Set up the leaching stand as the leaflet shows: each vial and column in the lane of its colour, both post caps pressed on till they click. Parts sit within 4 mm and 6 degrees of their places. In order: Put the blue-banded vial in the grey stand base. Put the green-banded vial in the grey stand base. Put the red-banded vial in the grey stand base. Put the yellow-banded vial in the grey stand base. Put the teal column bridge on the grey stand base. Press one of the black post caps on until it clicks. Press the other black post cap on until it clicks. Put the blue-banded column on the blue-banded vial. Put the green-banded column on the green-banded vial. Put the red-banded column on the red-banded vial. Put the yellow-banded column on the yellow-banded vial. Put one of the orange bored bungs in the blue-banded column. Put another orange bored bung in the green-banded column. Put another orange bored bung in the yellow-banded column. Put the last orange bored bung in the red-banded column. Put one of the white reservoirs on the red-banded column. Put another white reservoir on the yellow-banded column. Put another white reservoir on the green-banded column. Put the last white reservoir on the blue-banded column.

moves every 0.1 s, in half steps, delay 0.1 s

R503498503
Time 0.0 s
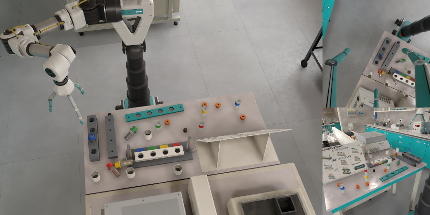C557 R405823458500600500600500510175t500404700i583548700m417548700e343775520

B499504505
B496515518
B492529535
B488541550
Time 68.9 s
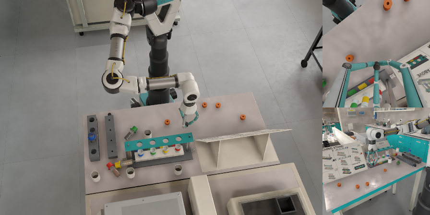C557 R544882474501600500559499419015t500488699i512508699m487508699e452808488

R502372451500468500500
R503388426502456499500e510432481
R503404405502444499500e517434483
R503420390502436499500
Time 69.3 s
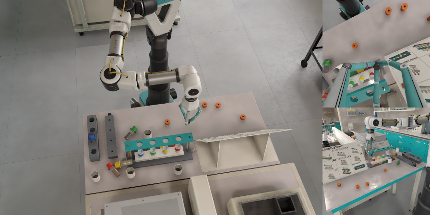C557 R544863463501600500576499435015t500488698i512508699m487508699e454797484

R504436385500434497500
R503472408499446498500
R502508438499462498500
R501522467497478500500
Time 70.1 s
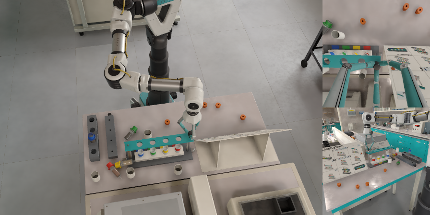C557 R544860445502600501594498466015t500488698i512508699m487508699e459792483

Rm526486488
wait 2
R501500504
R500504503500500497500i474488488m526485487
R498508504500500494500
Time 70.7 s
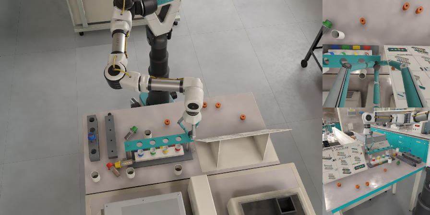C557 R544860445503600501594498466015t500488698i512508699m487508699e459793483

R498510504
R498512504
R500512503
R503512503i476487489m527487488
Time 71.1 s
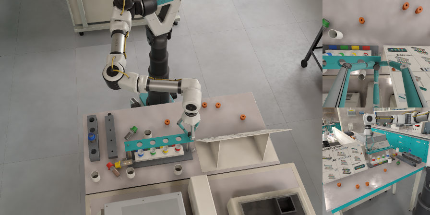C557 R544862445505600501594496466015t500488698i511509698m486508699e457794484

R501512502
R503512503
R500512503
R501512504
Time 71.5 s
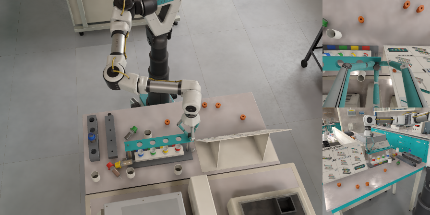C557 R544865445505600501594496466015t500488698i511509698m486508699e457795484

R500512503i476486489m528487487
R500516503
hold
hold
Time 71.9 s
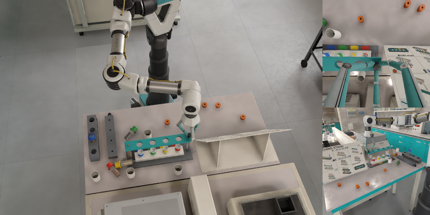C557 R544865445505600501594495466015t500488698i512508698m487508698e457796484

R501508502
R501504502
hold
hold
R501498502
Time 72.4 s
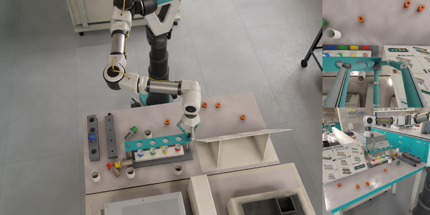C557 R544865445505600501594496466015t500488698i512508698m487508698e458796484

hold
hold
hold
Ri475488489m527488488
hold
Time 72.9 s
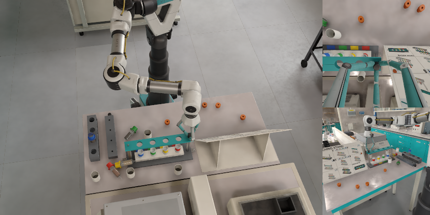C557 R544865445505600501594496466015t500488698i512508698m487508698e458796484

hold
R501498502
Rt499515495i476488490m526489489
Rt500507498i488494496m513495496
Rt500499500i500500501m500500501
Ri501500500m499501500
Rt500499500i501501500m499501500
Rt500499499i501501499m499501499
Rt500497500i502502500m498502500
Rt500490500i507504500m493504500
Rt500490501i507504500
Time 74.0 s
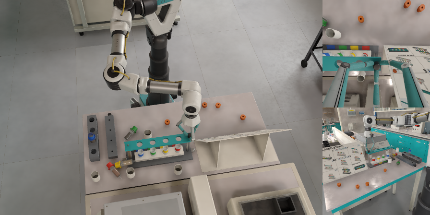C557 R544865445505600501594496466023t500483698i516510699m484510699e458796484

Ri505502501
hold
hold
R501478504m500500501
R497458508500498500500t500501501i499499500m500499501
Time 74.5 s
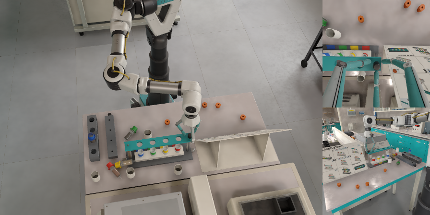C557 R544865445505600501594496466038t500475699i522513700m478513699e458796484

R473446521498492501500t500504499i494496498m505497499
R445452534497484503500t500501500i500499500m501499500
R415480549496478501500
R398510559496474501500
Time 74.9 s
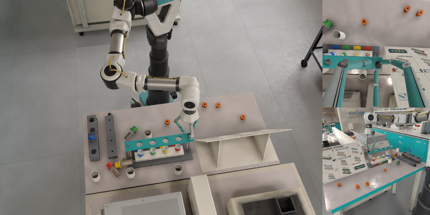C557 R539858448504600500596496471032t500477699i519511699m480511699e449793484

R390532565497470503500i501501500m499501500
R387540568495468504500
R387542568497468505500e380502545
R386542569495468504500
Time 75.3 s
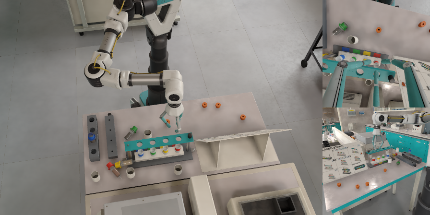C557 R520863458503600498599496488036t500476699i521512700m479512700e429795490

R387542568497470503500
R386544569497470503500
R384544568498468504500
R384544568497468505500
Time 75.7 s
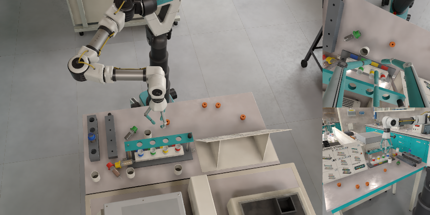C557 R501871468503600496600498505036t500476699i521512700m479512699e410794501

R387542568495468504500
R387542568495470504500
R387542568497468503500
R386542567497468503500
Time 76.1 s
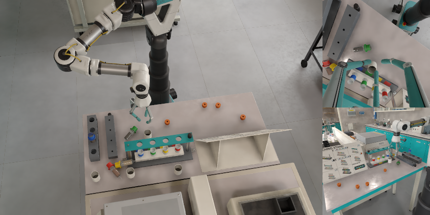C557 R482878479502600493597500523036t500476699i521512700m479512699e393791515

R384542568495468504500
R384542568495470504500
R386542569495470504500
R386542567495470504500
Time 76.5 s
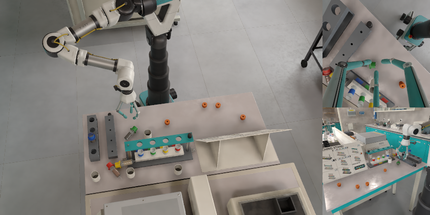C557 R463886489501600491591502540036t500476699i521512700m479512699e381782531

R387542568496468501500
R390540565496468501500e463428592
R403534559496472501500
R421528549497478503500
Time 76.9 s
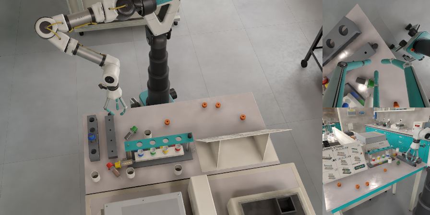C557 R444893500502599489583505556036t500476699i521512700m479512699e374771545

R449518533
R473510518
hold
R497500503500498500500
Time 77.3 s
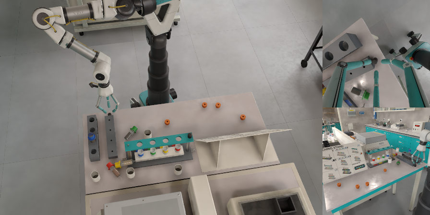C557 R435896505502599488578506562036t500476699i521512700m479512699e373767550

hold
R501498502
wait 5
R503500500
hold
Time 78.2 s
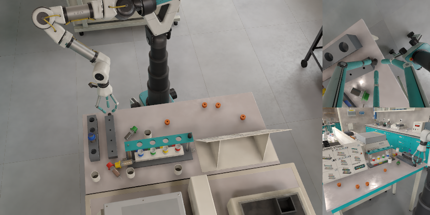C557 R435896505502599488578506563036t500476699i521512700m479512699e373767550

hold
R501498502
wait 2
R501512502
R503528500
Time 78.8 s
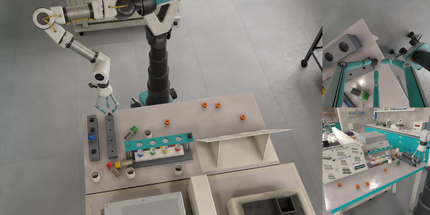C557 R435897504502599488578506563036t500476699i521512700m479512699e373767549

R504536502
R504534502
R503530503
R503526503
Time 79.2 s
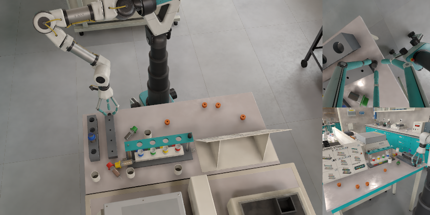C557 R435903504502599488578506563036t500476699i521512700m479512699e374770546

R500518503
hold
R501502502
Rt500502500i497498500m502498500
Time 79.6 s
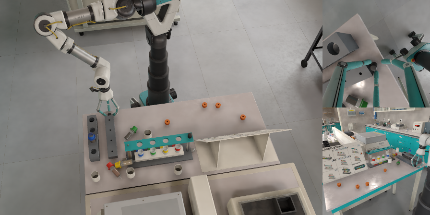C557 R435905504502599488578506563036t500476699i521512700m479512699e374772545

Rt500505500i495497500m504497500
hold
Rt500505500i495497500m504498500
Rt500504500i496498500m504498500
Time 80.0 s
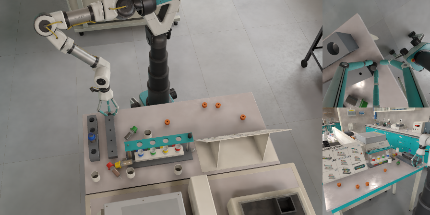C557 R435905504502599488578506563025t500481699i516509700m483510700e374772545

Rt500501499i498499499m502499499
Rt500504498i494497497m507495497
Rt500508497i490494496m511492495
Rt500509497
